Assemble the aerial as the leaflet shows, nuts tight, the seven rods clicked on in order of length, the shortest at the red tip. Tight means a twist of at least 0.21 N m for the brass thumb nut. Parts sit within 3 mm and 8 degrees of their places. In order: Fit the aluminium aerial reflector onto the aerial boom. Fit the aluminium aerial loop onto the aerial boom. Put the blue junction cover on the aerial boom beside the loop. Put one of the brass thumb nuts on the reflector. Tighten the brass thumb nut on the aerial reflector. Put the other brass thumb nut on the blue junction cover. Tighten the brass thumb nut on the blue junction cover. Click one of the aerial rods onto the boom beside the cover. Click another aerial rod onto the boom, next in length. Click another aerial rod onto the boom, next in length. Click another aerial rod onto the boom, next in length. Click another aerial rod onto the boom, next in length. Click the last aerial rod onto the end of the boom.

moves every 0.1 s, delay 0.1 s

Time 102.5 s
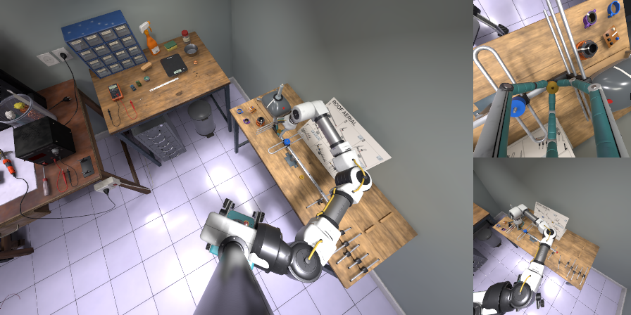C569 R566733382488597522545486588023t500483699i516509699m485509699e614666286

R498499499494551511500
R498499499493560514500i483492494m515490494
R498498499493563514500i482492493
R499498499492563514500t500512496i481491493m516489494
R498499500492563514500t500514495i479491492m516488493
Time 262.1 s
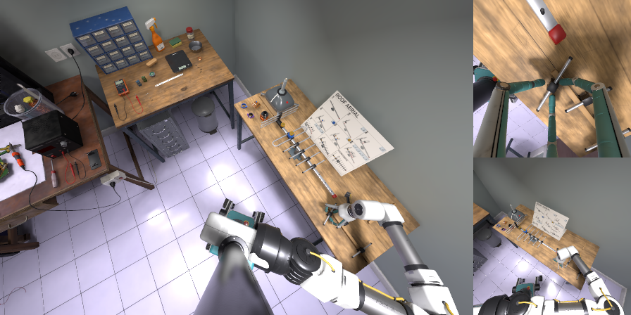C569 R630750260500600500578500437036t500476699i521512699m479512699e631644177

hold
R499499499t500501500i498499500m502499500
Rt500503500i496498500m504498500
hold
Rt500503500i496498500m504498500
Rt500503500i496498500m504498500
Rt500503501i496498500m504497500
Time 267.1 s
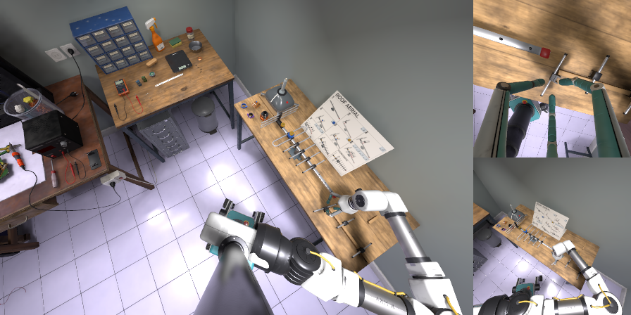C569 R625737268500600500527500404035t500476700i521512700m479512699e633645181

R502511505482499495500
R502514505483499495500
R500519503488500496500
R499525500
R499527499
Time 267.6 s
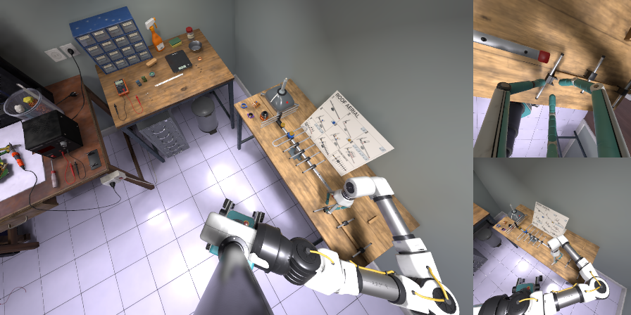C569 R626743268506598479527478406034t500477700i520512700m480512699e639656197

R499524499
R499517500
R498511500
R498507499i501499501
R498507498
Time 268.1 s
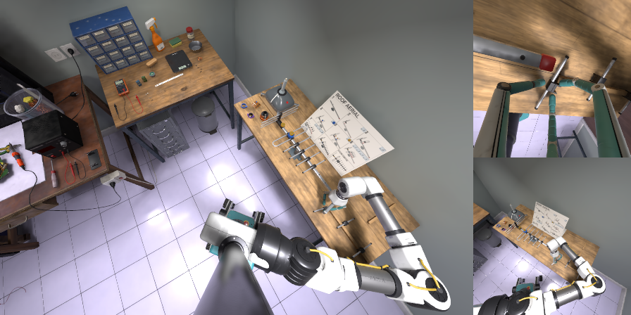C569 R627751268507597477527476407034t500477700i519514698m480512699e640660200

Ri501497502
Ri502496503
hold
Ri502495504
hold
R498504498i503495504
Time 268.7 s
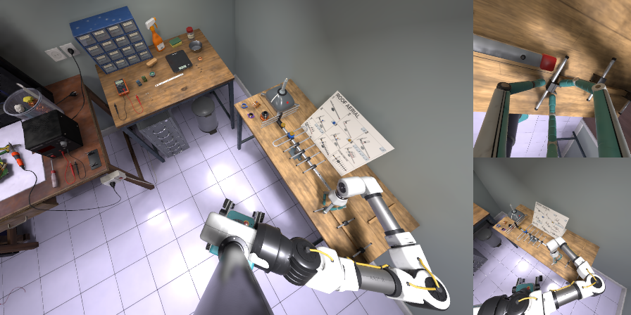C569 R628752268508597477526476407034t500477700i519514698m480512699e641660200

R498495498i503494504
R499485498
R499480499500500502500i503495502
R499478500i500500499
R498484500i498503498
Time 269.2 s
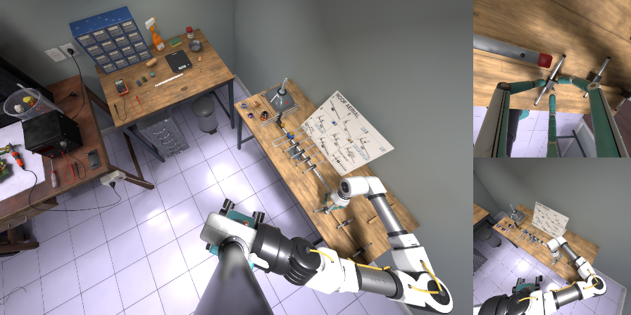C569 R627747268507597477527476407034t500477700i522508702m480512699e639659199

R498489500i498504498
hold
R498496499
hold
hold
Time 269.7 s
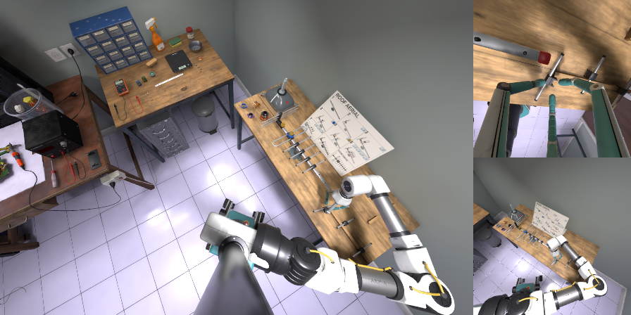C569 R626744268506597477527476407034t500477700i520512700m480512699e639658199

hold
R499489500500497500500
R499481500501493501500
R499481499502481503500
R498488498503469505500
R498495497504457507500
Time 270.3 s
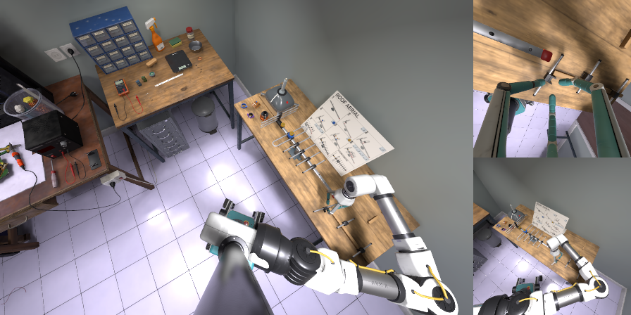C569 R627739268507598479540478411034t500477700i520512700m480512699e639656197

R499498498504451509500
R499498498502447511500
R500498499500445512500
R500498500498445511500
R500499500497445511500
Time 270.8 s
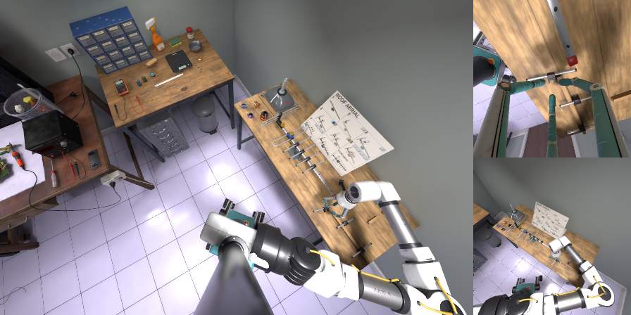C569 R627738268504599488593491465034t500477700i520512700m480512699e637651190

R499499501495445510500
R499499501493445509500
R498499502492447508500
R498501501492451506500
R497506501493462504500
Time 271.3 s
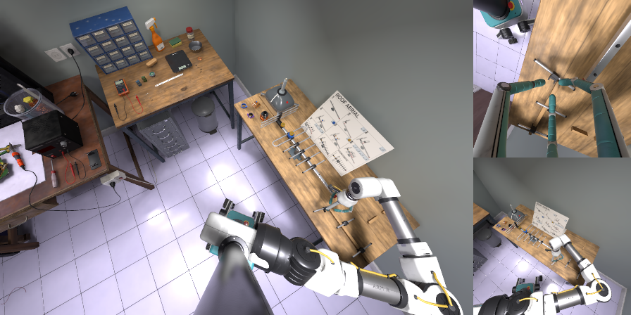C569 R626738268502598481588507546034t500477700i520512700m480512699e638654194

R497512500495474502500
R498513500497486500500
R499510499
R499505499
R499502499
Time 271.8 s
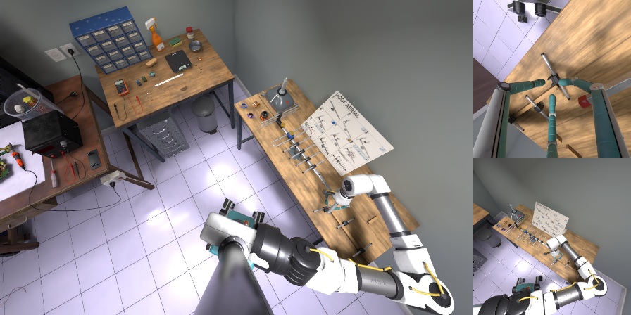C569 R626743267507597477570512571034t500477700i520512700m480512699e639658198

hold
hold
R498499500
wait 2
R500510500
R500520500
R500524499
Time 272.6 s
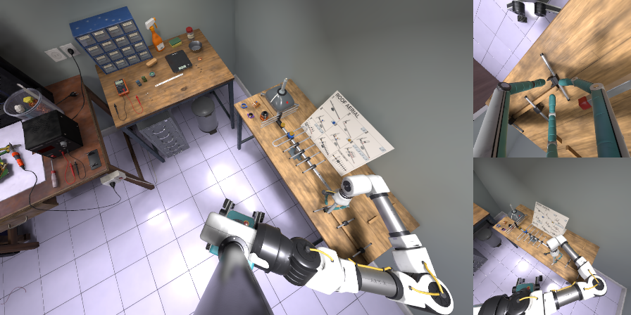C569 R627744268507597477570512571034t500477700i520512700m480512699e639658199

R499520499
R498512499e500500502
R499507500e501496501
R498506499e500498500
R499506499m501501502
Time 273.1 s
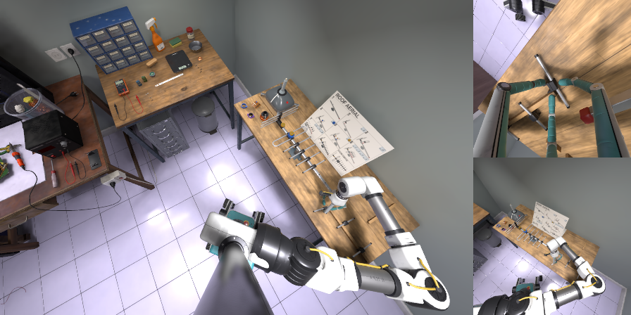C569 R627752268508597477570511571034t500477700i520512700m479511698e640660200

hold
hold
Rm502503503
R498505498500500502500
Rm502504504
R498504498
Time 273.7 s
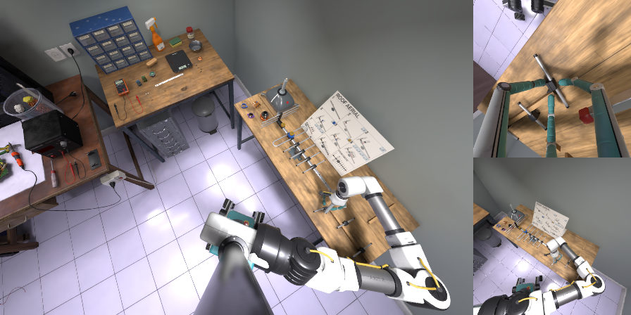C569 R628751268508597477570511571034t500477700i520512700m479510698e640660201

R498495498m503505504
R498484498
R499479498
R499478499m500499499
R498484499m499497498
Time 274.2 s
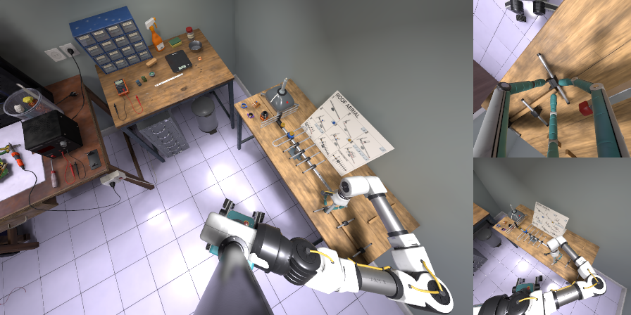C569 R627747267507597477570512571034t500477700i520512700m481515702e639658199

R498490500
R498494500m499499499
hold
R499497499
hold
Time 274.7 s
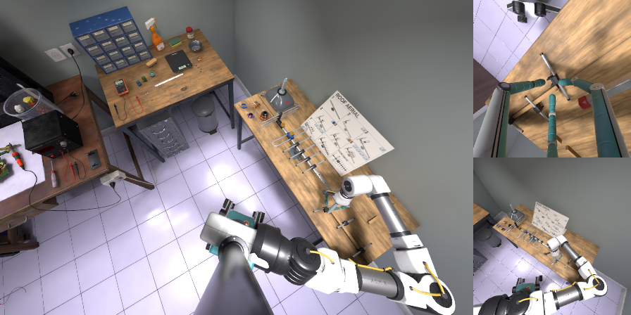C569 R627743267507597477570512571034t500477700i520512700m480512700e639657198

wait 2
R498510500
R499521499
R499525499
R499520499
R498512500
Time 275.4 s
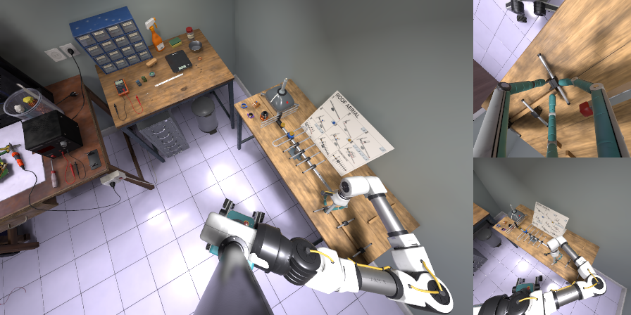C569 R627749267506597477570512571034t500477700i520512700m480512700e639659199

R498507500
R498506499500499500500
R499506498
hold
Rm502502502
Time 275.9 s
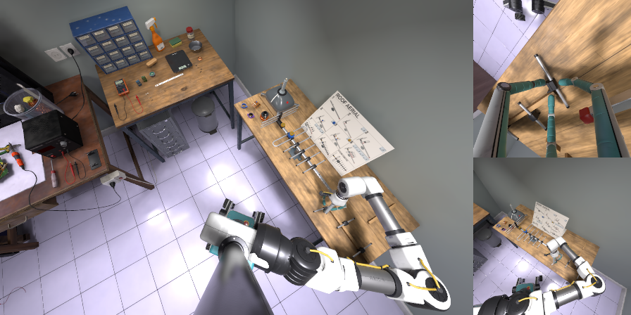C569 R628751268508597477569511571034t500477700i520512700m479510698e640660200

hold
Rm502503503
Rm502504503
R498504498
R498494498
R498484498m502504503
R499478499m501504502
R498478500m500499500
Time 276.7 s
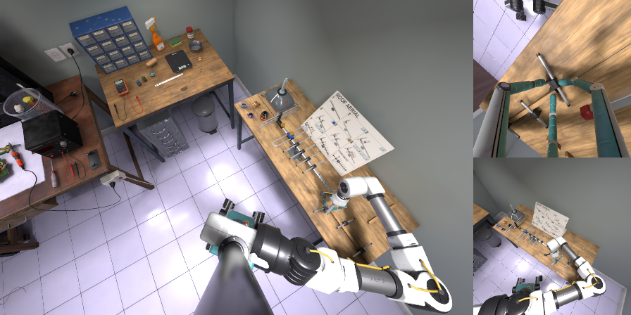C569 R627748267507597477569512571034t500477700i520512700m481514701e639659199

R498484500m499498499
R498490500m499497498
R499494500
R499496499
hold
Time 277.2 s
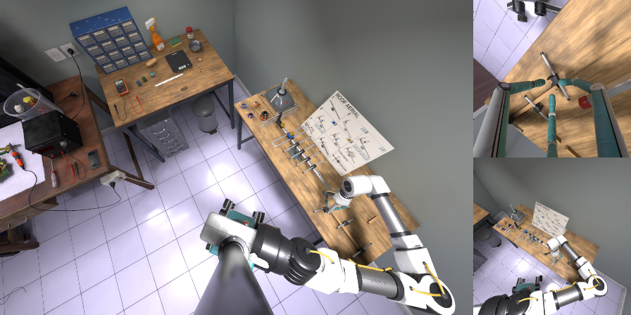C569 R627743267507597477569512571034t500477700i520512700m480511699e639657198

hold
hold
R498510500
R498521500
R498525499
R499520499
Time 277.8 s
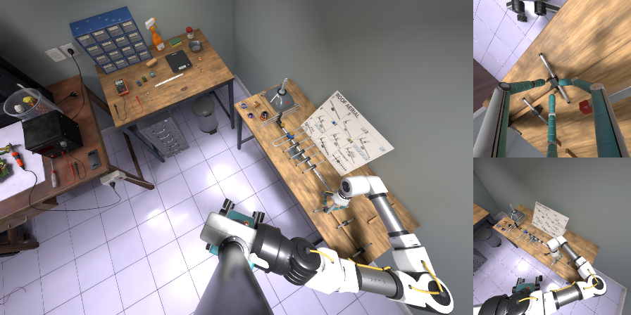C569 R627748267507597477569512571034t500477700i520512700m480511699e639658199

R498512499
R499507500
Rm500501501
R499505499
hold
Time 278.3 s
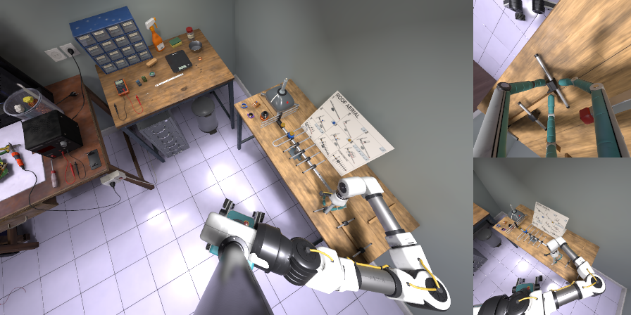C569 R628751268508597477569511571034t500477700i520512700m479510698e640660200

Rm501503503
Rm501504503
hold
Rm502505504
R498503499
R498494498
R498484498m501506503
R499479499
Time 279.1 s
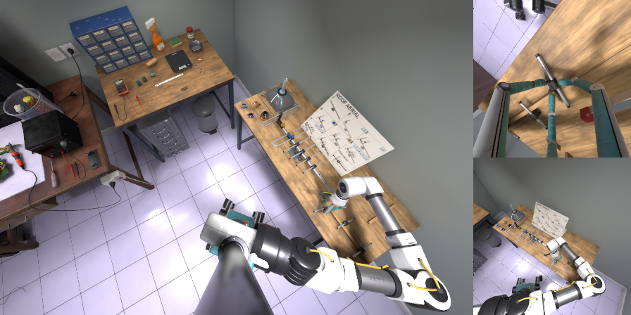C569 R627750267508597477569512571034t500477700i520512700m480513701e640659200

R499478500m500499499
R498484500m499497498
R499489500m499497498
hold
R499496499
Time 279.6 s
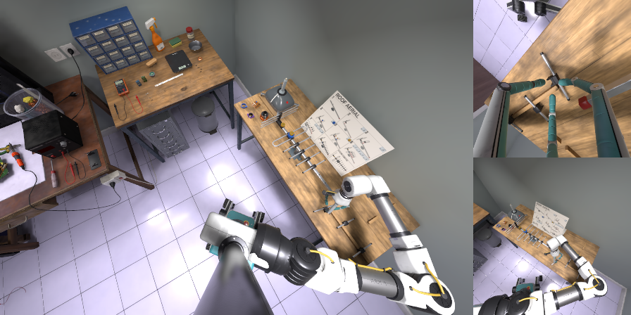C569 R627743267507597477569512571034t500477700i520512700m480512700e639657198

hold
R498498500
hold
hold
R498510500
R498521500500501500500
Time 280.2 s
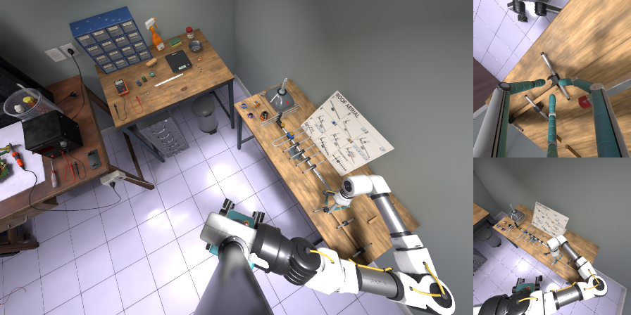C569 R627743267507597477569512571034t500477700i520512700m480512700e639657198

R498525499
R499521499
R499513499
R499507500
R498506499
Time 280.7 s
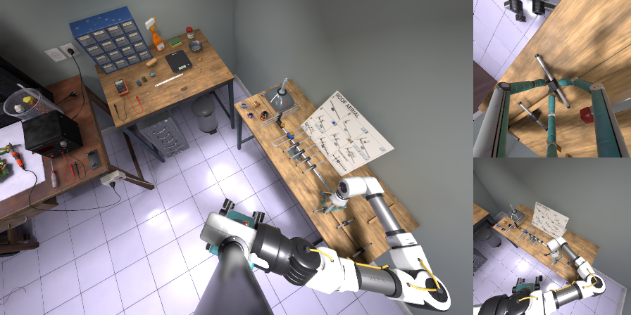C569 R627751268507597477570512571034t500477700i520512700m479511698e640660200

R498506499
hold
Rm502502502
hold
Rm503503503
hold
R499503498m503504504
